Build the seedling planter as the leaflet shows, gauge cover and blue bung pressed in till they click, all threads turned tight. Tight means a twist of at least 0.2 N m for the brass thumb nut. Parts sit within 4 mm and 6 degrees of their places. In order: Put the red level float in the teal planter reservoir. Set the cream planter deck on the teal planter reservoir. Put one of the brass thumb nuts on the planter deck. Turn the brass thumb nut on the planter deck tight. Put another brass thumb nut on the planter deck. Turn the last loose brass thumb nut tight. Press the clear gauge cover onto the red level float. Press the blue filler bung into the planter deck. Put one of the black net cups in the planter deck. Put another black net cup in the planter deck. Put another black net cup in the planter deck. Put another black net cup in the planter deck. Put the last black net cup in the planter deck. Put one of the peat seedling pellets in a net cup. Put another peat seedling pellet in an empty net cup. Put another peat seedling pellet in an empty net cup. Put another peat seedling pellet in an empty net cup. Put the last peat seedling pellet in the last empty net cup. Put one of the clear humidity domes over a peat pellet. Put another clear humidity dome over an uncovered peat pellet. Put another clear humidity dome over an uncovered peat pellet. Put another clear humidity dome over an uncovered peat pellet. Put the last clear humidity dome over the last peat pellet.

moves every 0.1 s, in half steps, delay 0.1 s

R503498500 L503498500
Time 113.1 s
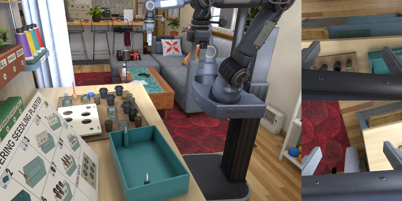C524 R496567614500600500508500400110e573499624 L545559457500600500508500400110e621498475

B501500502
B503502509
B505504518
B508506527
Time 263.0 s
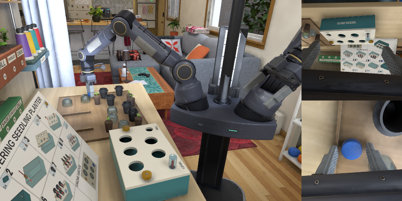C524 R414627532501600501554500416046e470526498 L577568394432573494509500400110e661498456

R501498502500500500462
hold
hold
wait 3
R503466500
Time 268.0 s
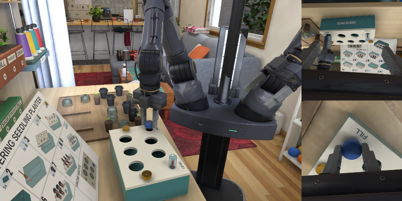C524 R499607416500600501588500452034e504501478 L577568393432573494509500400110e661498456

hold
R501500502
R501504502
R501508502
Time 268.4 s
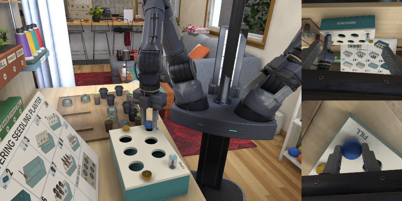C524 R499607416500600501588500452034e504501478 L577568394432573494509500400110e661498456

R501508502
R500510503
R500510503
R500510503
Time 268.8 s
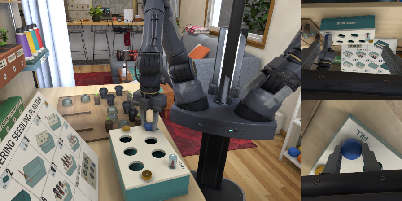C524 R499609416500600501588500452034e503501477 L577568394432573494509500400110e661498456

R500508503
R500498503500500500500
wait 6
R500502503
R500506503
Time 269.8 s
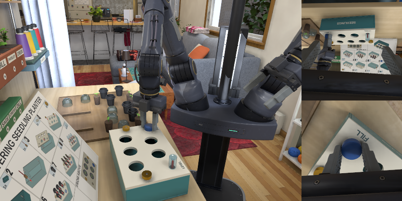C524 R499610416500600500588500452034e503501477 L577568393432573494509500400110e661498456

R500510503
R500512503
R500516503
R501520504
R501524504
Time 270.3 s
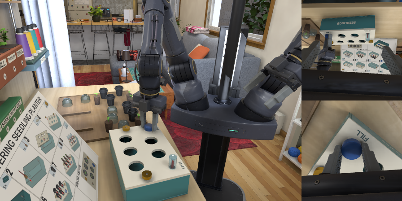C524 R499610416500600500588500452034e503501476 L577568394432573494509500400110e661497456

R498500501500500500500
R500498503
R500498503
hold
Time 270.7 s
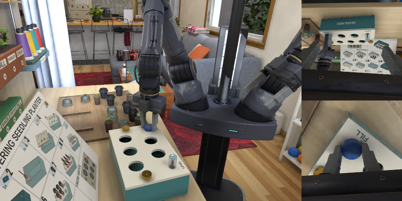C524 R499610416500600500588500452034e503502477 L577568393432573494509500400110e661498456

hold
hold
R503496503
R503494503
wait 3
R501498502
hold
hold
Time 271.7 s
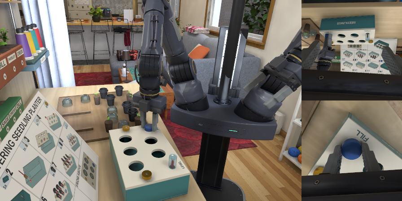C524 R499610416500600500588500452034e503501476 L577568394432573494509500400110e661497456

hold
R501498502500500500512
hold
hold
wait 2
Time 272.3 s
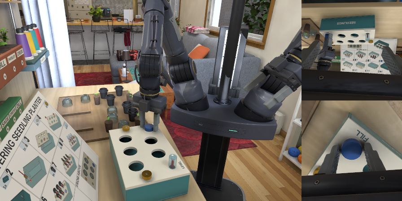C524 R499610416500600500588500452046e503501476 L577568394432573494509500400110e661498456

hold
R500488506
R496458514
R489444530500498500510
R478462564
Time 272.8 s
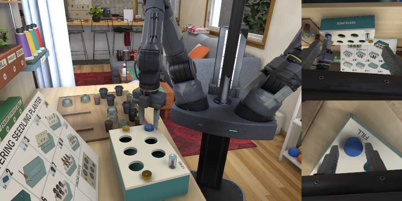C524 R499605418500600500588500452046e504501479 L577568393432573494509500400110e661498456

R469492590
R464512602
R463518601
R463520601
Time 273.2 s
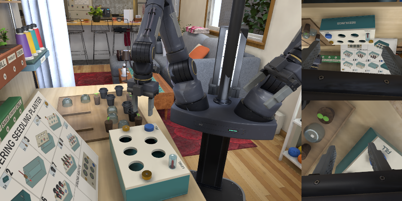C524 R491604438500600500588500453056e507498498 L577568394432573494509500400110e661498456

R463520601
R463518601
R466518595
R471516583
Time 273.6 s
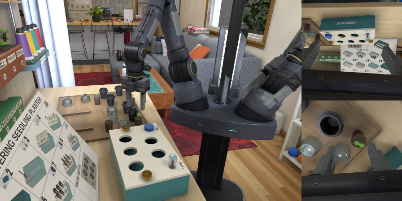C524 R484608456500600500588500453056e511497506 L577568394432573494509500400110e661498456

R481510558
R491504529
hold
hold
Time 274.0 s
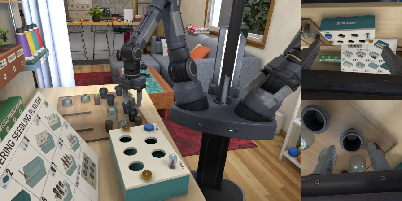C524 R480610466500600500588500453056e514497511 L577568394432573494509500400110e661498456

R500498500
hold
R500506500
R500524500
R501536502
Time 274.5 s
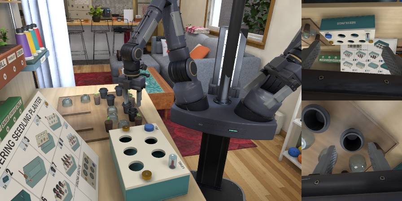C524 R480610466500600500588500453056e514497510 L577568394432573494509500400110e661498456

R501536502
R501526502
hold
hold
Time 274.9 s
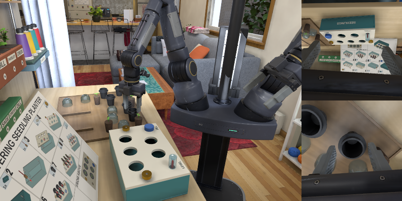C524 R480618466500600500588500453056e510497504 L577568394432573494509500400110e661498456

hold
R500500500500500500482
hold
hold
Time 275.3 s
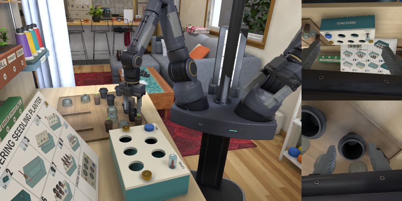C524 R480618466500600500588500453056e510497504 L577568394432573494509500400110e661498456

R501498502
hold
hold
hold
hold
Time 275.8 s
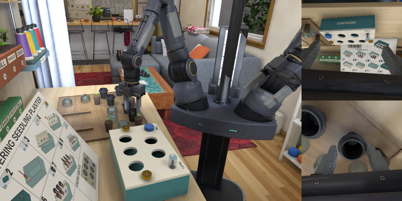C524 R480618466500600500588500453041e510497504 L577568394432573494509500400110e661498456

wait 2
R501498502500500500497
hold
R501474502
R500444500
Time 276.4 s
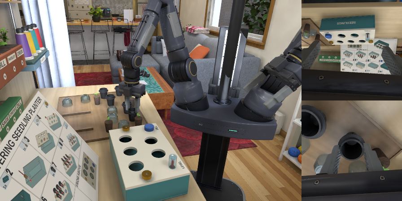C524 R480617466500600501588500453040e510497504 L577568394432573494509500400110e661498456

R502414496
R502400490
R506410461
R509434424500496500500
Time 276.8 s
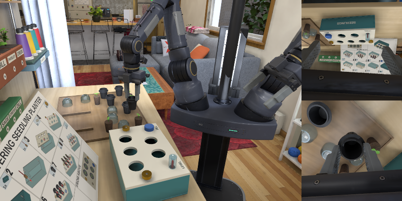C524 R480598462500600500588500453040e518498517 L577568394432573494509500400110e661498456

R511462390500494500500
R512482376500492500500
R516494371500492500500
R515496374500494500500
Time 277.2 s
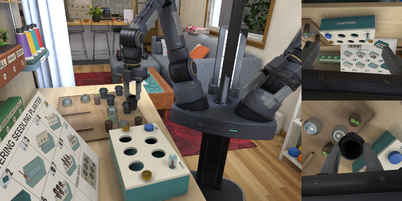C524 R482593442500600501590501457040e512497507 L577568394432573494509500400110e661498456

R514496372499494498500
R513496370499492498500
R514496372498492501500
R514494375498494501500
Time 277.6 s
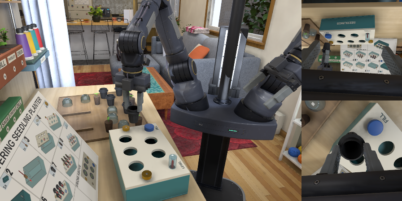C524 R486592412500600501592500462040e503501480 L577568393432573494509500400110e661498456

R515494374497494500500
R514494372497492500500
R512496373498492501500
R512496379498494501500
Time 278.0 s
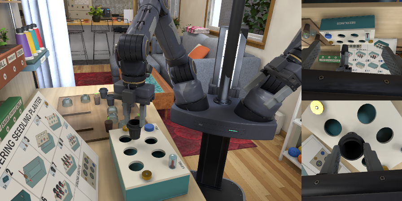C524 R489591385500600501594500467040e501509458 L577568393432573494509500400110e661498456

R509496397500494500500
R509496421
R505496454
hold
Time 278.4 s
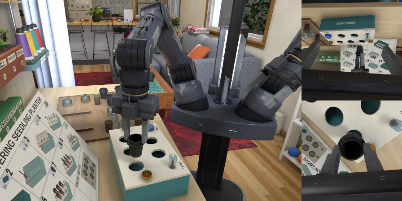C524 R491591368500600502595500469040e503518443 L577568393432573494509500400110e661498456

hold
R500498503
hold
R500516500
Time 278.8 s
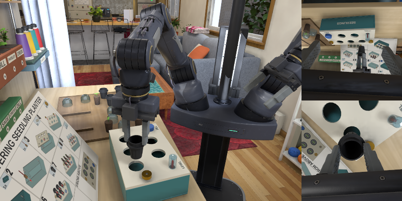C524 R491590367500600501595500469040e503518443 L577568394432573494509500400110e661498456

R500536500
R498552501
R500558503
R500554503
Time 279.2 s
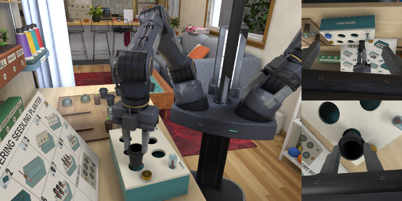C524 R491600367500600501595500469040e502521442 L577568393432573494509500400110e661498456

R500546503
R500536503
R501526502498498501513
R501516502
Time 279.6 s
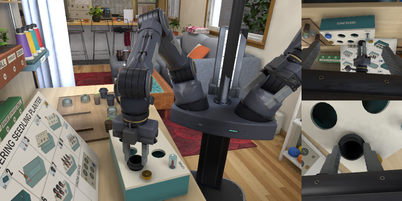C524 R491608367500600501595500469040e502522440 L577568393432573494509500400110e661498456

hold
hold
hold
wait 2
R499468511
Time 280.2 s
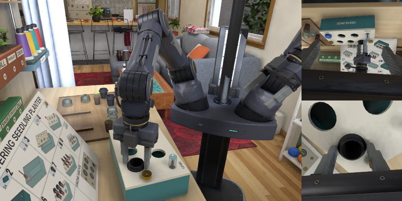C524 R491609367500600501595501470053e502523440 L577568394432573494509500400110e661498456

R497442527500502500504
R492448567499504498500
R485480608500506500500
R479500629500508500500
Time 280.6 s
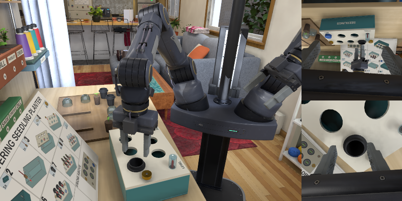C524 R490601376500600500595500468053e501513452 L577568393432573494509500400110e661498456

R480506630500508500500
R480508633502508499500
R481510635502508499500
R481510635502508499500
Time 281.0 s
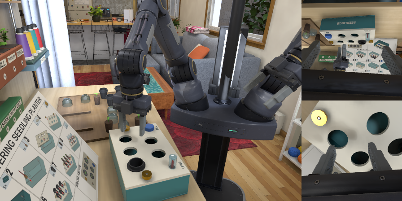C524 R485603403500600500593500463057e500504473 L577568394432573494509500400110e661498456

R480508633500508500500
R478508635500508500500
R480508633501508502500
R481510635503508500500
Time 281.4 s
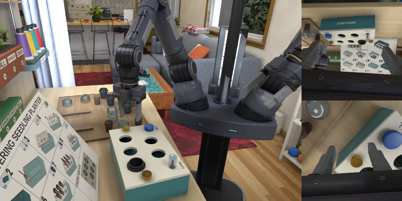C524 R481604427500600499591500458057e503500487 L577568394432573494509500400110e661498456

R481510632502508499500
R481510632502508499500
R480508633501508502500
R481508632501508502500
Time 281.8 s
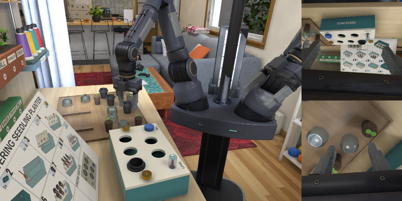C524 R476607455500600500588500453057e510497504 L577568394432573494509500400110e661498456

R482508623500508500500
R485510600
R489512573501504502500
R494508536503502500500
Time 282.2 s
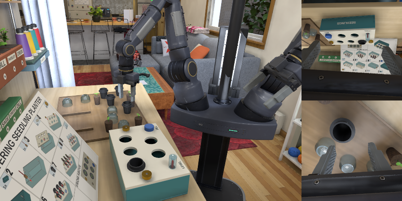C524 R472609480500600499586499449057e518496513 L577568394432573494509500400110e661498456

R498502513
hold
hold
hold
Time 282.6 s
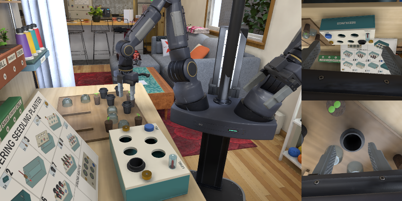C524 R471610484500600501585500448057e519496513 L577568394432573494509500400110e661498456

hold
R502498499
hold
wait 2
R501518502
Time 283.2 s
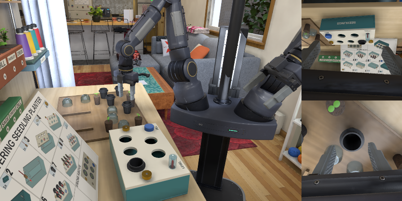C524 R471610484500600501585500448057e519496513 L577568394432573494509500400110e661498456

R501536502
R501540502
R501530502
R501516502
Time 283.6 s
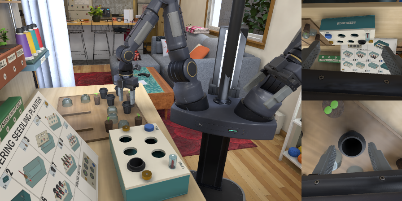C524 R471616484500600501585500448057e515497509 L577568394432573494509500400110e661498456

hold
hold
R503498500500500500481
hold
hold
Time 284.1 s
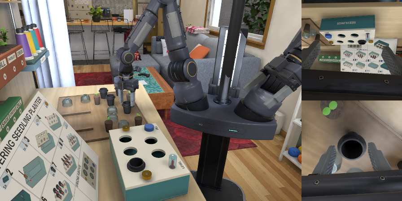C524 R472618484500600501585500448057e513497507 L577568394432573494509500400110e661498456

hold
hold
hold
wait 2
R500468500
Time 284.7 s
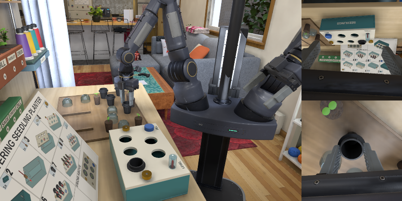C524 R472618484500600501585500448040e513497507 L577568394432573494509500400110e661498456

R502434496
R509412477498498501500
R518412450
R529438414500494500500
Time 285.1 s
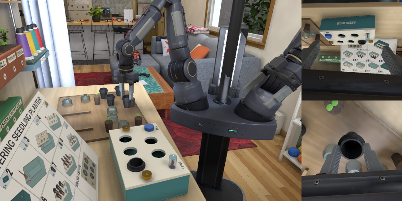C524 R473604481500600500586500448040e523497518 L577568394432573494509500400110e661498456

R537462387502492499500
R544480373502490499500
R544484373499492498500
R544486373497492500500
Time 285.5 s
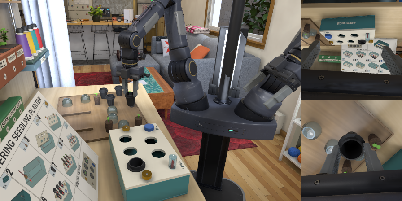C524 R480597458500600501588501453040e516497512 L577568394432573494509500400110e661498456

R545486372499492498500
R544486373499490498500
R544484370499490498500
R544484373498492501500
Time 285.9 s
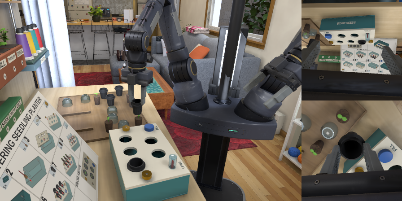C524 R489594432500600501591500459040e506498496 L577568394432573494509500400110e661498456

R544484373498492501500
R542484377499492498500
R544484376499492498500
R544484376497492500500
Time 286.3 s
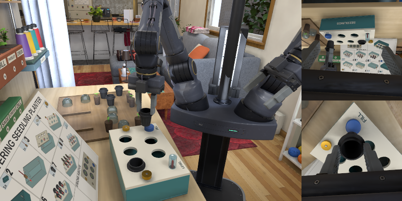C524 R499590405500600501593500464040e502502474 L577568393432573494509500400110e661498456

R539488385498492501500
R531500410498492501500
R521512442
R511512472
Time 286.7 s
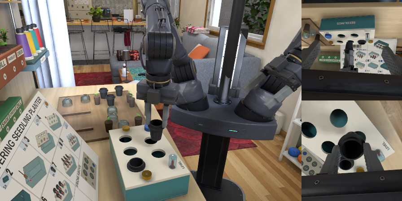C524 R506589384500600501595501469040e504508457 L577568393432573494509500400110e661498456

hold
hold
hold
hold
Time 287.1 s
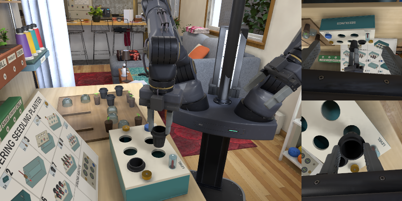C524 R507591381500600500595501469040e504509456 L577568394432573494509500400110e661498456

hold
R500498503
hold
hold
R500498503
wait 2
R501520502
R501542502
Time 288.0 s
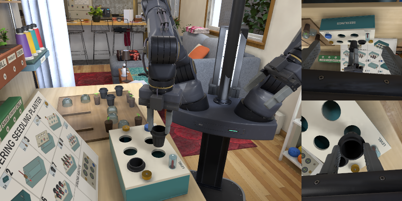C524 R507592382500600500595500469040e504509456 L577568394432573494509500400110e661498456

R500556503
R500556503
R501550502
R501542502
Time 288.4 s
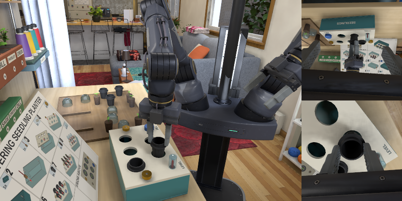C524 R507602382500600501595500469040e503511453 L577568393432573494509500400110e661498456

R500534503
R500526503500500500512
hold
hold
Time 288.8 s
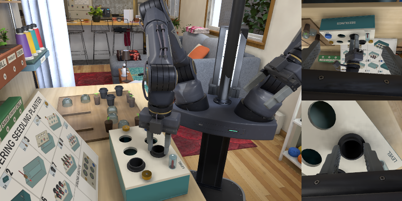C524 R507609382500600501595501469040e502513451 L577568394432573494509500400110e661498456

R501498502
hold
hold
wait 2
R495470512
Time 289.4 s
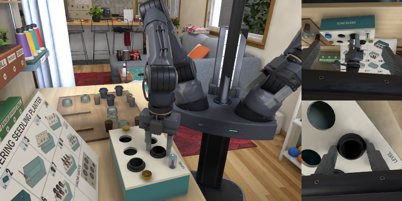C524 R507609382500600501595501469052e502513451 L577568393432573494509500400110e661498456

R488444529500502500505
R469452569499508498500
R452482604500512500500
R442502623500514500500
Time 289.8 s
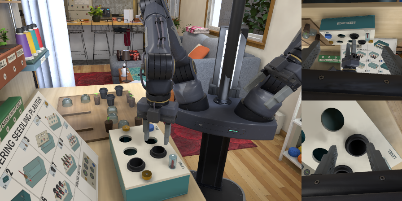C524 R503602391500600500594500466052e501507464 L577568394432573494509500400110e661498456

R441506627500516500500
R442508626502516499500
R442508626502516499500
R445508623500514500500
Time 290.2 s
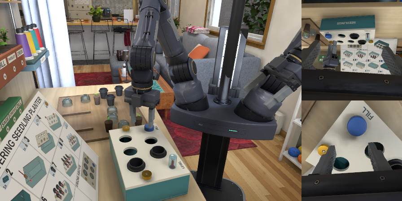C524 R491603413500600500590500457057e501502479 L577568394432573494509500400110e661498456

R442508626501514502500
R442508626501514502500
R442508626503514500500
R442508626500516500500
